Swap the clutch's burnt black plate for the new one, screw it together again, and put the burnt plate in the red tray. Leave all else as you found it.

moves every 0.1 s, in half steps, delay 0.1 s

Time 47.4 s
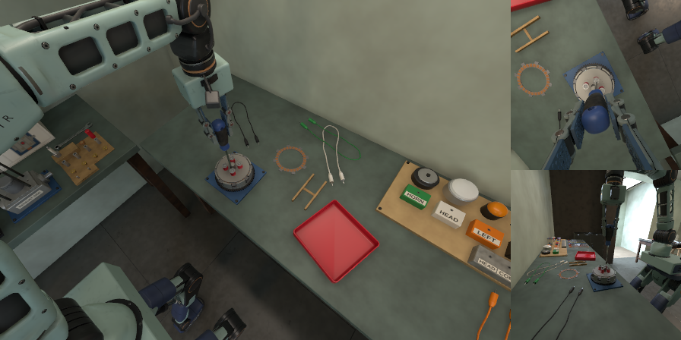C557 R469605348500600501413500452032e426528272

R500500500500524500500
hold
hold
R501502497500500500500
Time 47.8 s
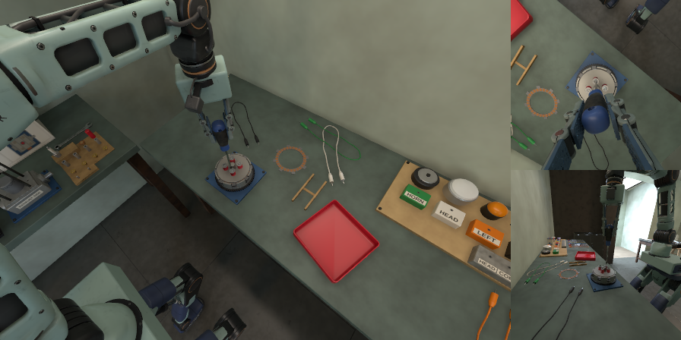C557 R469605347500600501402500479032e425528272

R502504496
R502506496
R502508499
R500506500
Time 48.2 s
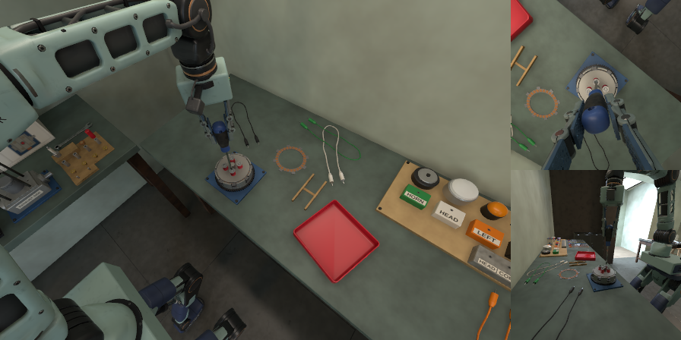C557 R469606347500600501402500479032e425528271

R500506500
R499504498500500500500
hold
hold
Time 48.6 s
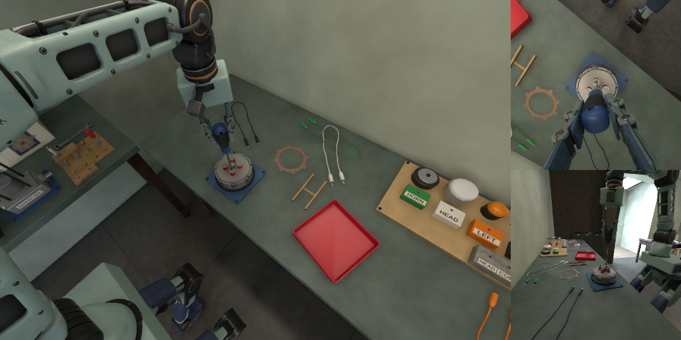C557 R469607347500600502402500479032e425528271

hold
R500506500500454500500
R500508500500406500500
R501508502498388501500
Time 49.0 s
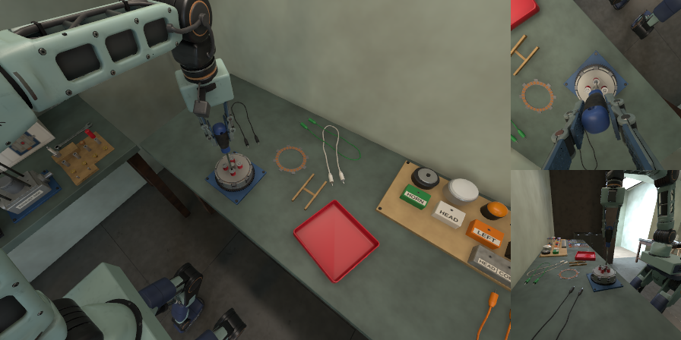C557 R469607347500600502410501457032e425528271

R499508503498384501500
R498506501498384501500
R498506501501386502500
R500504500499384503500
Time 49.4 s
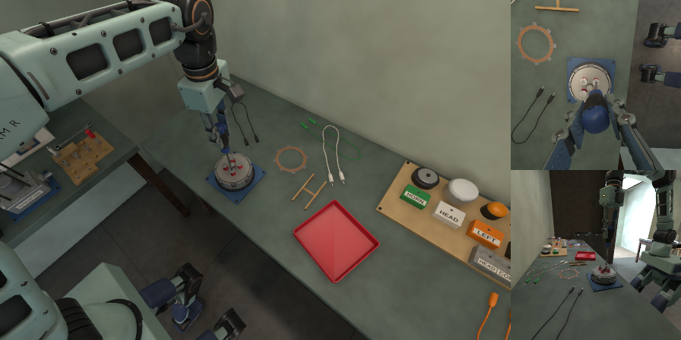C557 R469607347499600501462500408032e427529271

R500504500498384501500
R497504499498386501500
R499504498498384501500
R499504498498384501500
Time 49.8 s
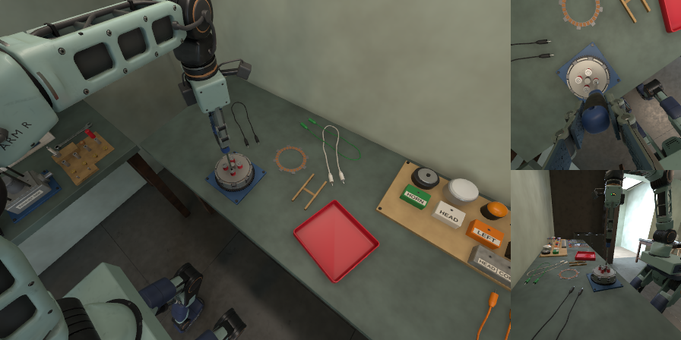C557 R469607347499600499555500417032e430529270

R499504496498386501500
R499504496498384501500
R501504497498386501500e520504494
R501504497498386501500
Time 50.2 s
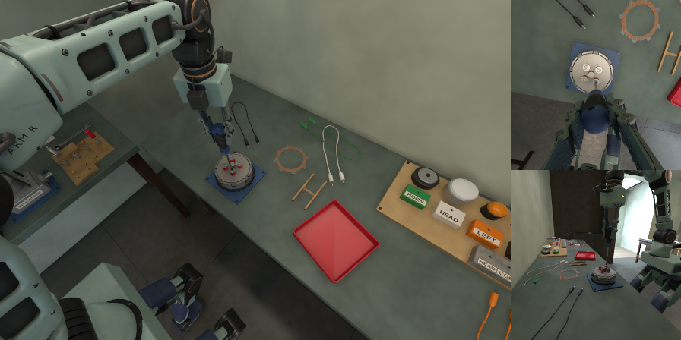C557 R469607347500600499599500487032e432529269

R501504497498386501500
R501504497498386501500
R501504497500386500500
R502504496500386500500
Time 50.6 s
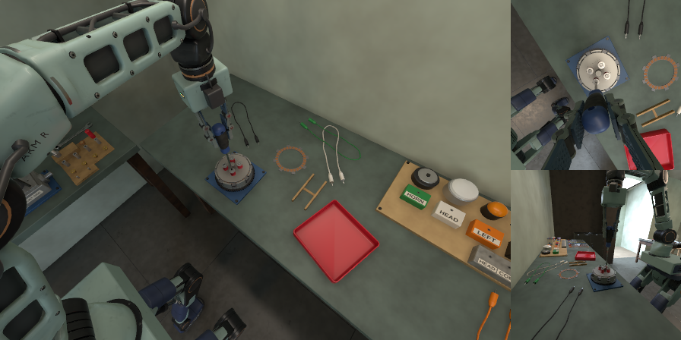C557 R469607347501600499574500567032e435530267

R503502498500386500500
R502502499498386501500
R502502499498392501500
R502494499500432500500
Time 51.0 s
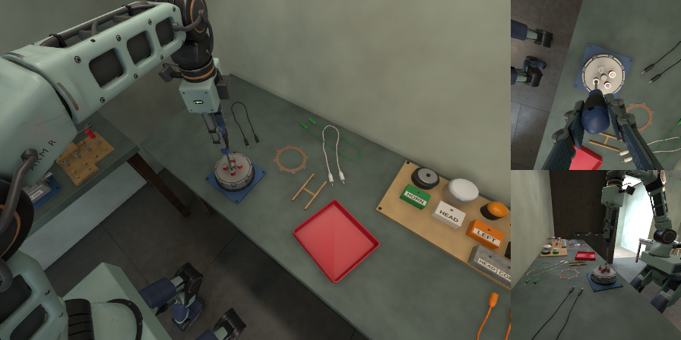C557 R469607347502600500500500600032e438530265

R501486497500484500500
R499486498497546499500
R497494502497594499500
R498500504499614498500
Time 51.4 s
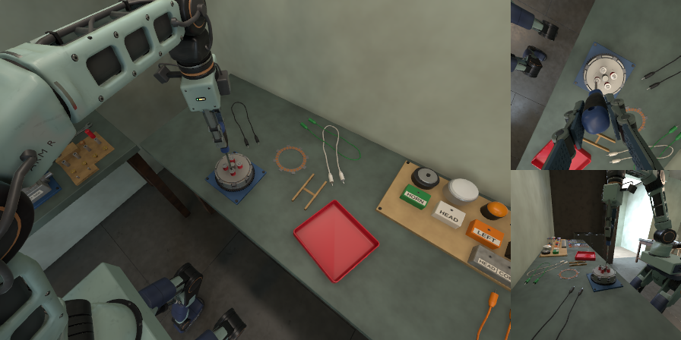C557 R469605346502600499505500600032e438530264

R498500501499620498500e490500507
R500498500499618498500
R501500502500618500500
R499498503500620500500
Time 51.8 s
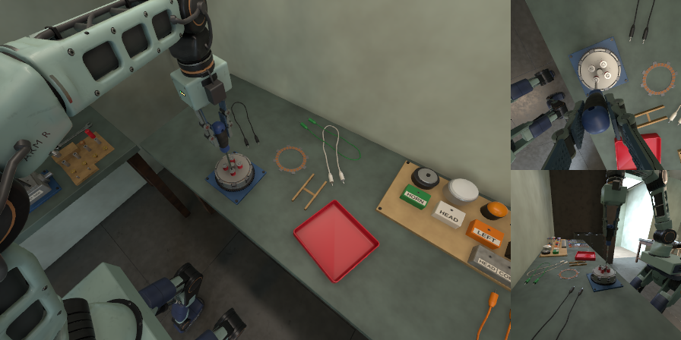C557 R469605347501600498580500559032e436530267

R498498501499620498500
R500500500499618498500
R501500502500618500500
R501498502500618500500
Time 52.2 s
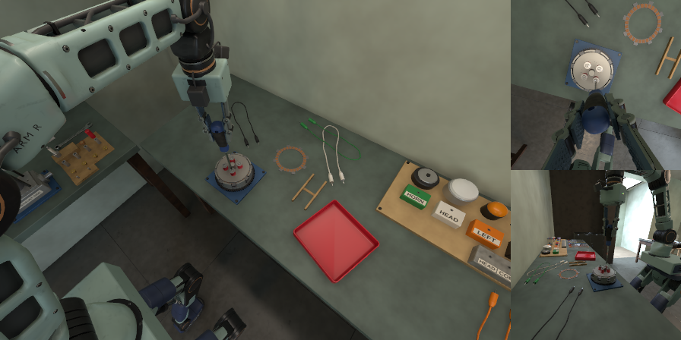C557 R469605347500600498596500474032e433530269

R501498502499618498500
R500498500499618498500
R502500499499620498500
R502500499500620500500
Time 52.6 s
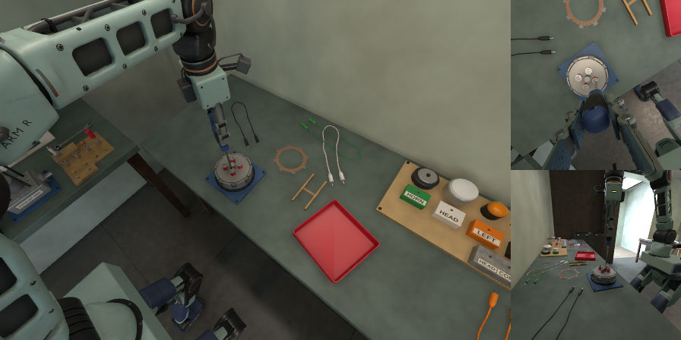C557 R469604347498600499539500408032e430529270

R500500500500616500500
R500500500499618498500
R502498499499620498500
R500498500499618498500
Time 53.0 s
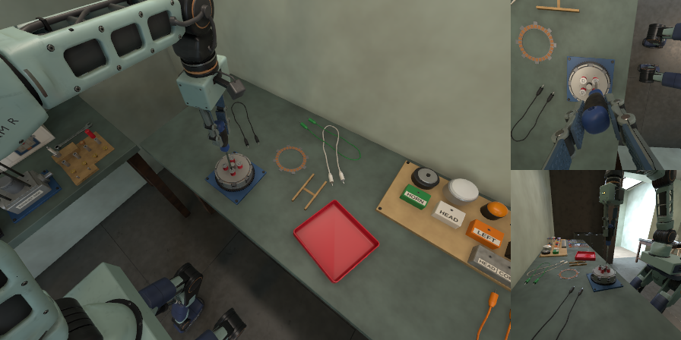C557 R469605347498600500453500412032e427529271

R502498499499616498500
R500500500500602500500
R499502498502578499500e497498495
R501510497499544498500
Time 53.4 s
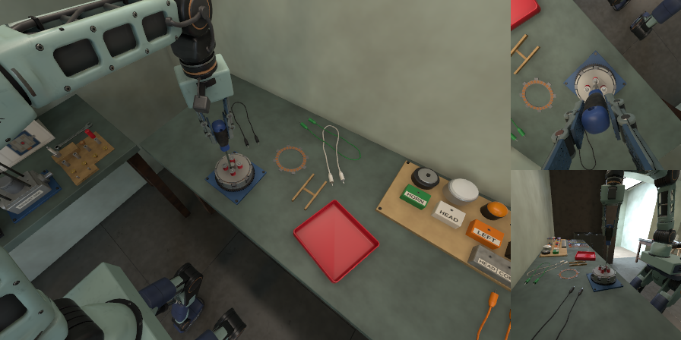C557 R469605347499600502404500472032e424528271

R502516499500516500500
R499512503
hold
hold
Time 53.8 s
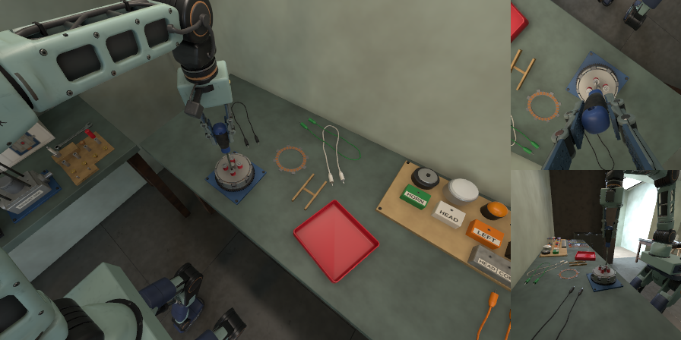C557 R469607347500600502401500485032e425528271

R500502500500452500500
R500504500500404500500
R500504500500384500500
R501504502498384501500
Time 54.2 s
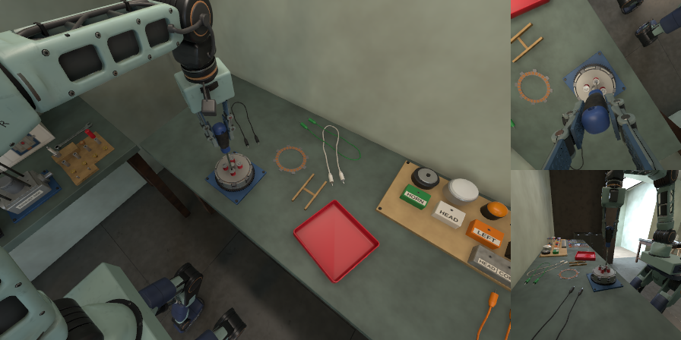C557 R469607347499600502412500452031e425528271

R500504500498386501500
R500504500500384500500
R499504498500386500500
R500504500498384501500
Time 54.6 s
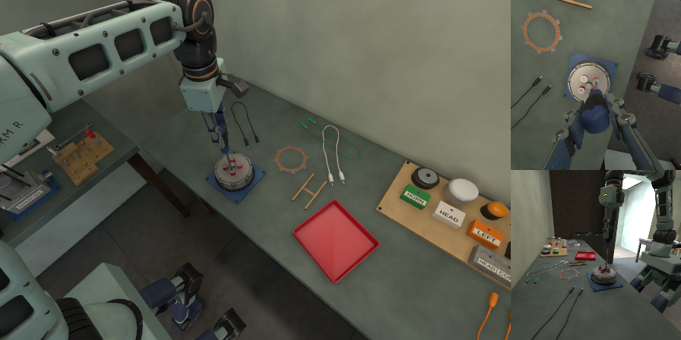C557 R469607347499600501491500400031e428529270

R500504500498386501500
R499504498498386501500
R501504497498382501500
R501504497498382501500
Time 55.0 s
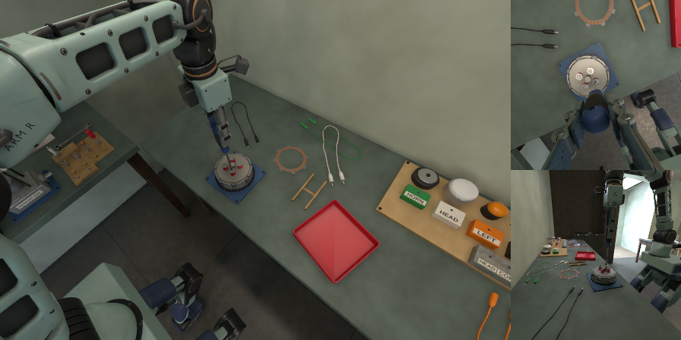C557 R469607347499600499569500428031e431530270

R501504497498384501500
R501504497498384501500e519502492
R501504497498384501500
R502504496498384501500
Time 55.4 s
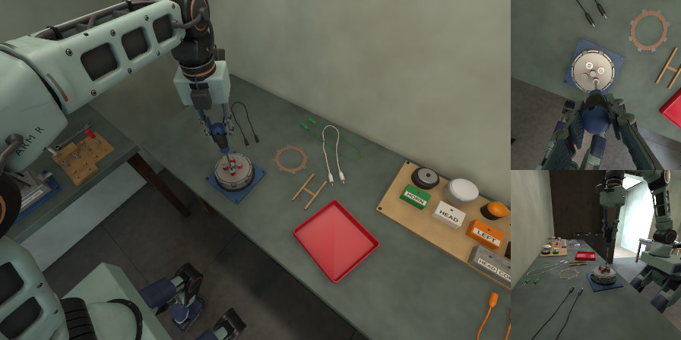C557 R469607347501600498600500507031e433530269

R502504496500386500500
R502504496500384500500
R502504496500384500500
R503504498498384501500
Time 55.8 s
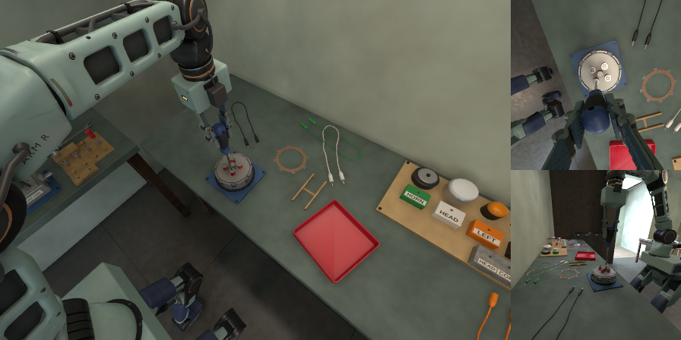C557 R469607347502600500559499580031e436530266

R502504499498384501500
R502502499500392500500
R501494497500432500500
R502488499500484500500
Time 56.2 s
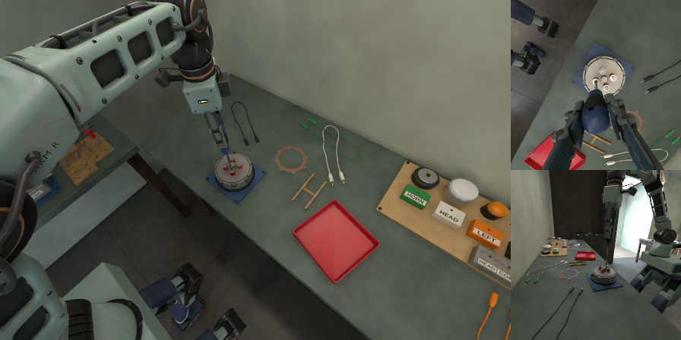C557 R469607347502600501484500599031e439530264

R500488500497546499500
R498494501497594499500
R498498501499614498500e489498508
R497498499499616498500
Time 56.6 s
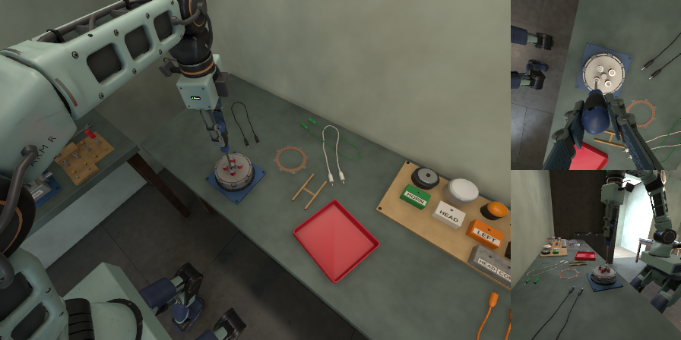C557 R469605347502600499516501599031e438530265

R500500500499620498500
R499500503500620500500
R499500503500620500500
R500498500499618498500
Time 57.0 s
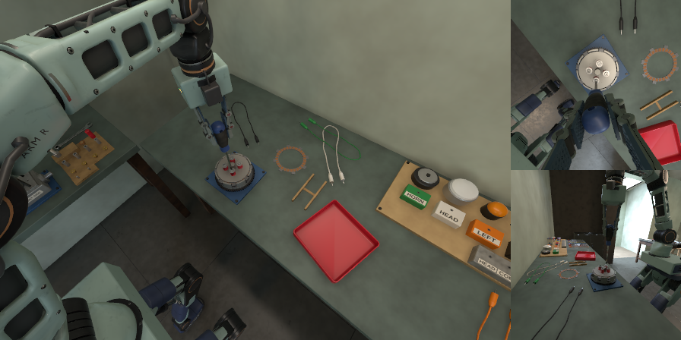C557 R469605347501600498587500549031e435530267

R500498500499620498500
R499498503500618500500
R501500502499618498500
R501500502499618498500
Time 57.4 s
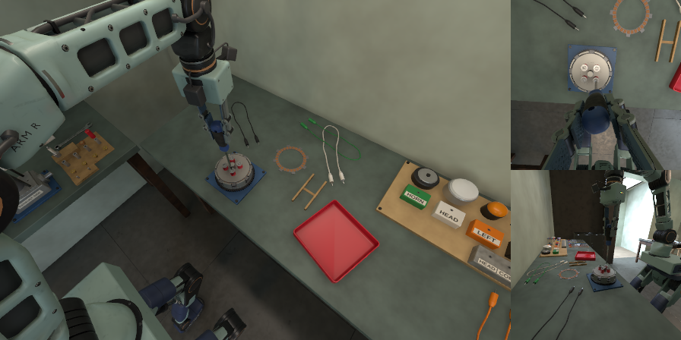C557 R469605347499600498588500453031e432530269

R501498502501620497500
R502498499502620499500
R502500499500622500500
R502500499500620500500
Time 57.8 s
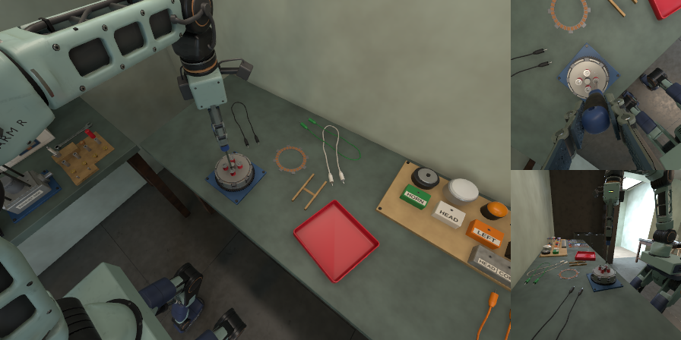C557 R469604347498600500519500402031e429529270

R500500500499620498500
R500498500499618498500
R500498500500618500500e493498497
R501500497500616500500
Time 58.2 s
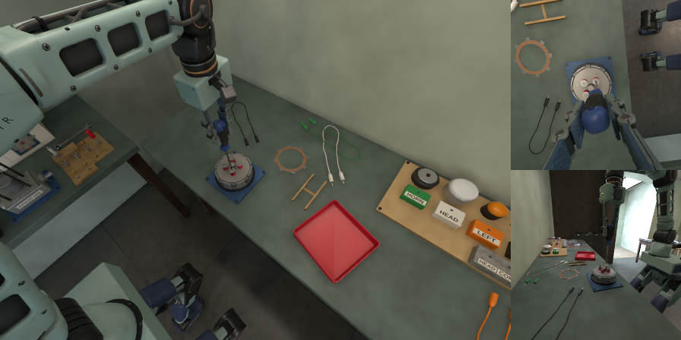C557 R469604347499600501435500424031e426529271

R502500496499600498500
R500500500499576498500
R498508501500544500500
R500516500
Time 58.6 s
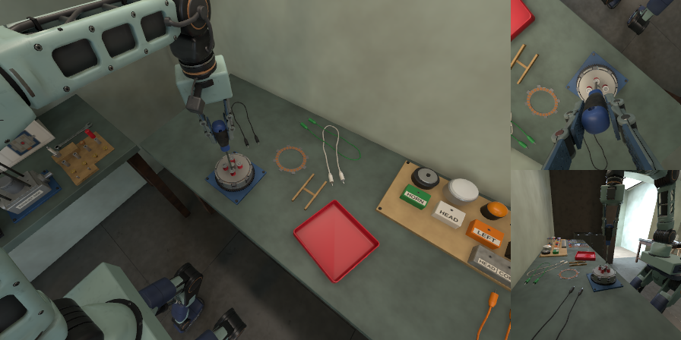C557 R470605347500600501402500482031e425528271

R500514500500502500500
hold
hold
R500502500500452500500
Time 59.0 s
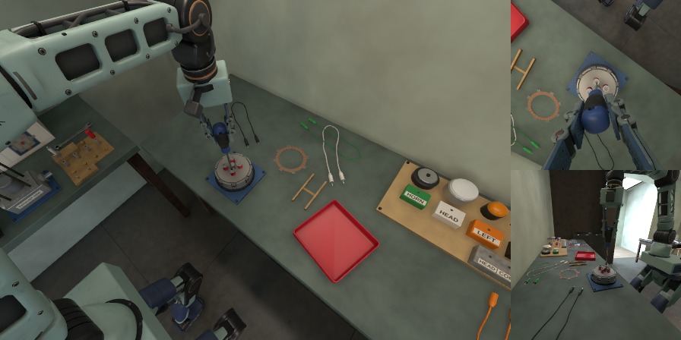C557 R469607347500600502401500485031e424528271

R500504500500404500500
R501504502498386501500
R501504502498384501500
R500504500500382500500
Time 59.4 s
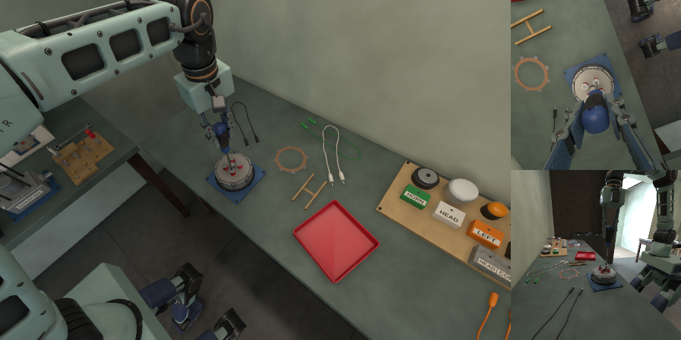C557 R469607347499600501424500435031e426528271

R499504498500384500500
R500504500498384501500
R500504500498384501500
R499504498498386501500
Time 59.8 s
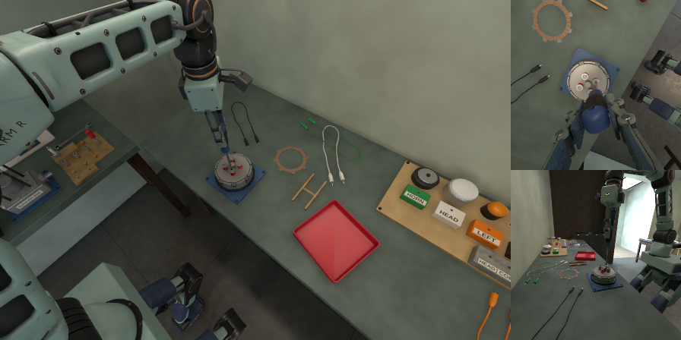C557 R469606347499600500512500401031e429529271

R499504498498384501500
R501504497498382501500
R501504497498384501500e520504494
R501504497498384501500
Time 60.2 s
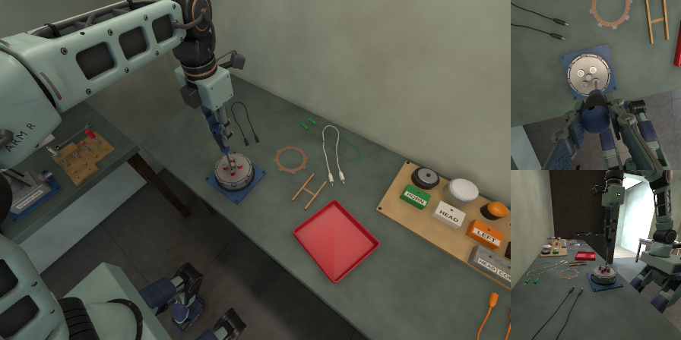C557 R469606347499600499577500436031e431529270

R501504497498382501500
R501504497498386501500
R501504497498384501500
R502504496498384501500
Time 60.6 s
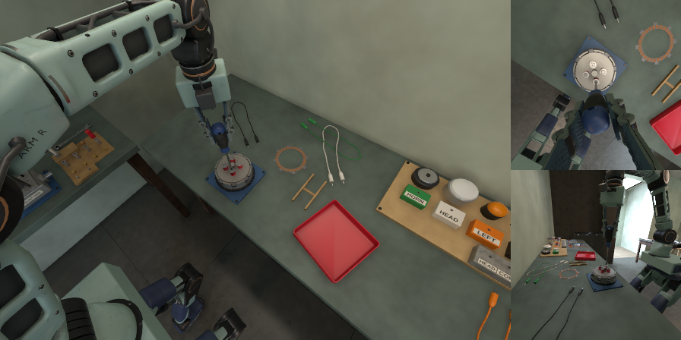C557 R469606347501600499596500528031e434530268

R502504496500386500500
R502504496500384500500
R502504499499384498500
R502502499497384499500
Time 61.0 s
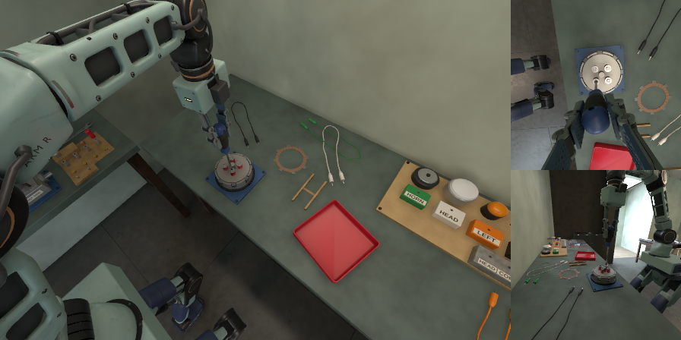C557 R469606347502600500550499586031e437530266

R503502498498392501500
R503494498500432500500
R501488497500484500500
R499486498497546499500
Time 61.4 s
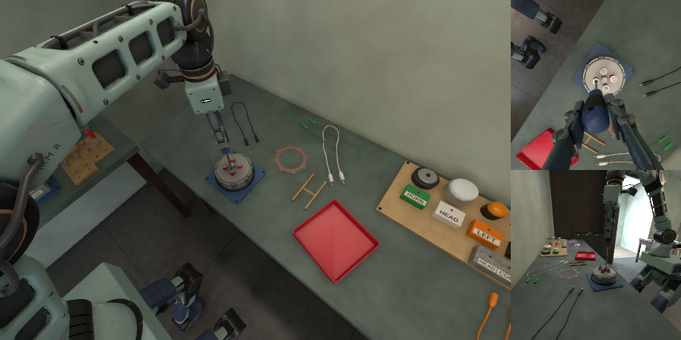C557 R469606346502600501481500598031e439530264

R498494501499594498500e492500510
R499498503499614498500
R498500501500620500500
R498500501500618500500
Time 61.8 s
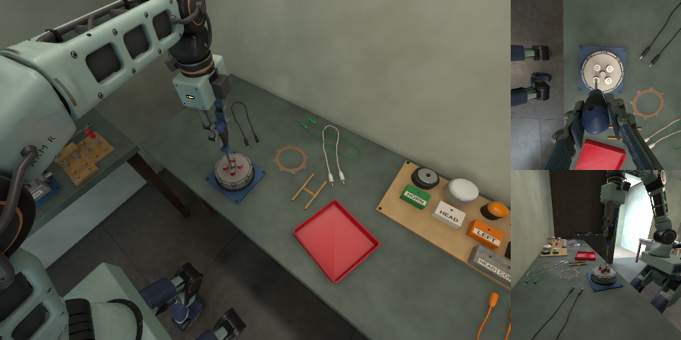C557 R469605347502600499547500588031e437530265

R500498500499618498500
R499498503499618498500
R499500503500620500500
R500500500500618500500
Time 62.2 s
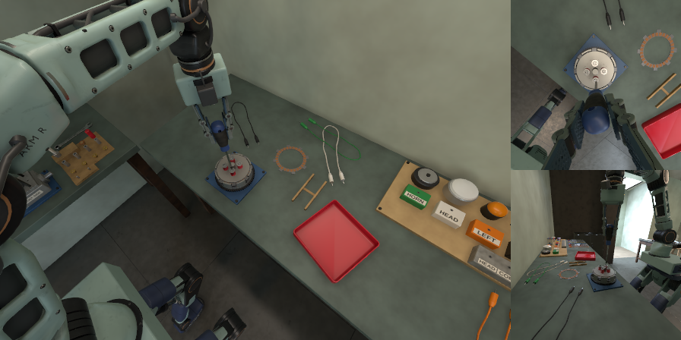C557 R469604347500600498598500518031e434530268

R500498500499618498500
R501498502499620498500
R501500502499620498500
R503500501502618499500
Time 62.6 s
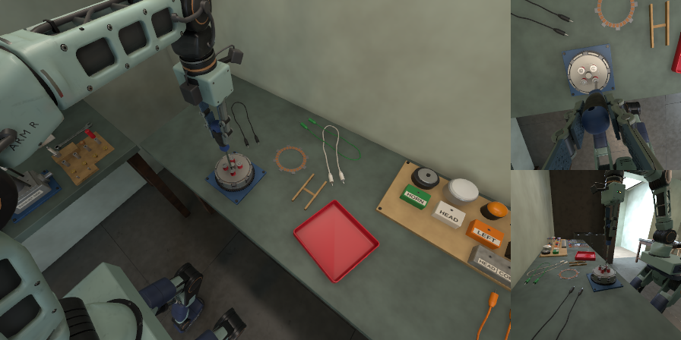C557 R469604347499600498582500443031e432530270

R501498502502618499500
R500498500500620500500
R502500499499618498500
R502500499499620498500
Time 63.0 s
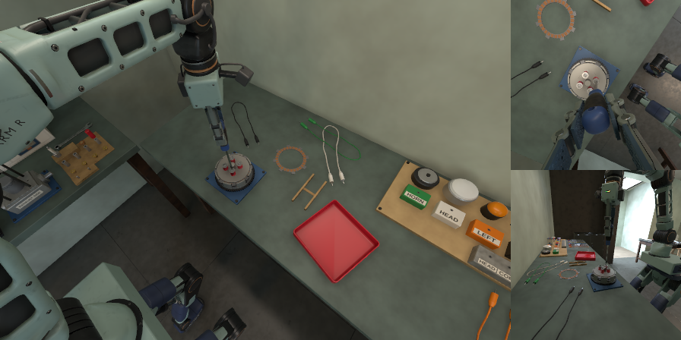C557 R469604347498600500496500400031e429529270

R500498500499620498500
R500498500500620500500e493496497
R499500498500616500500
R501500497500600500500
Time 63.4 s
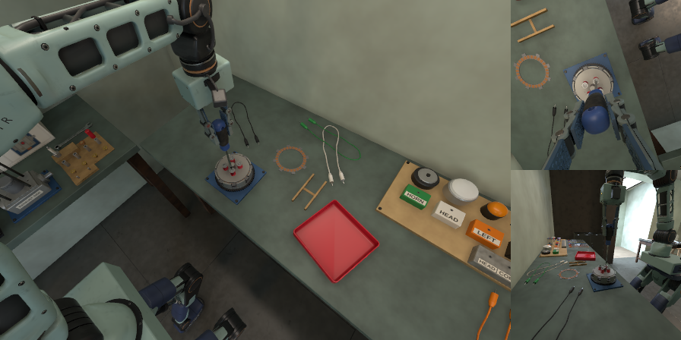C557 R469604347499600501420500440031e426528271

R500502500500580500500
R500508500499544498500
R502516499
R500514500500502500500
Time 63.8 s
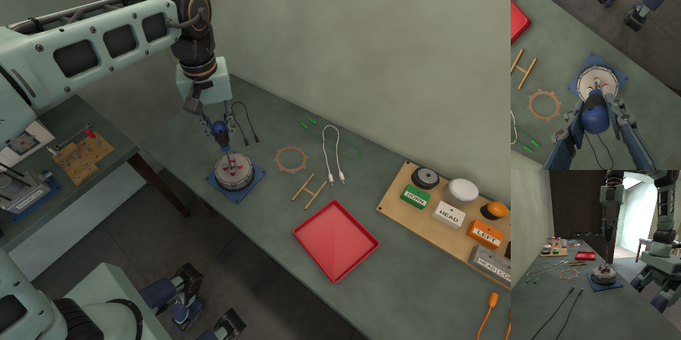C557 R470605347500600501401500485031e425528271

hold
hold
hold
R500498500
R502490499
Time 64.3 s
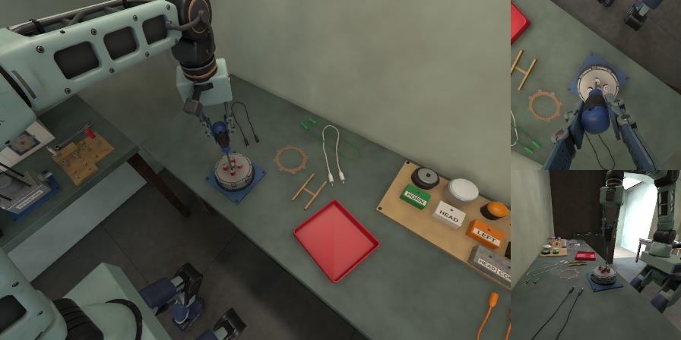C557 R470606347500600502401500485031e425528271

R500488500
hold
hold
R498500501
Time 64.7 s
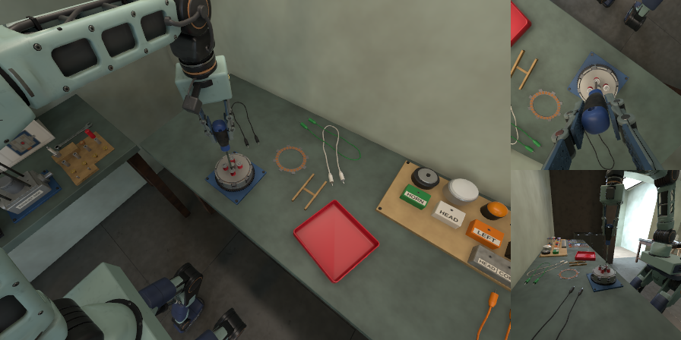C557 R470604347500600502401500485031e425528271

hold
hold
R500504500
R500508500503500501500
R500510500
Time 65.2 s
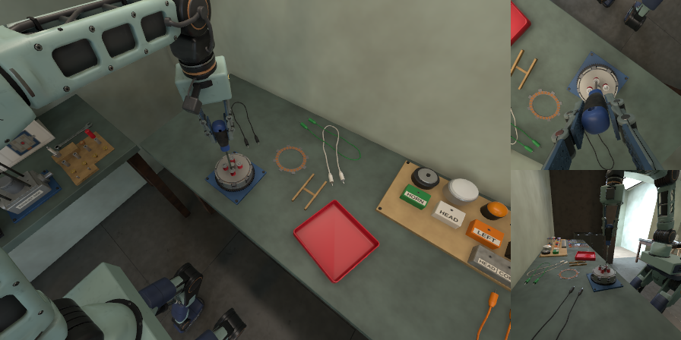C557 R470605347500600502401500485031e425528271

R500510500
hold
R500502500
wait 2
R500502500500452500500
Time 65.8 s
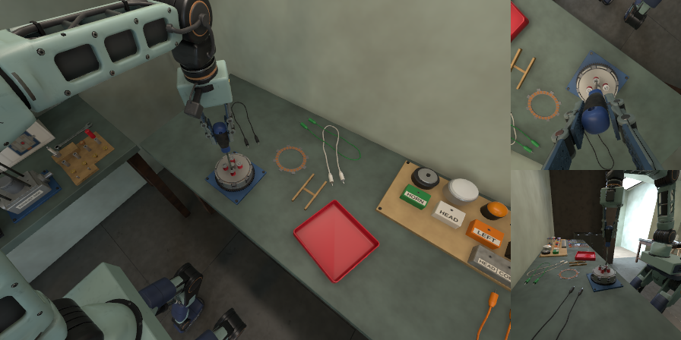C557 R470606347500600503401500485031e424528271

R501504502500404500500
R501504502500388500500
R501504502500384500500
R500504500500386500500
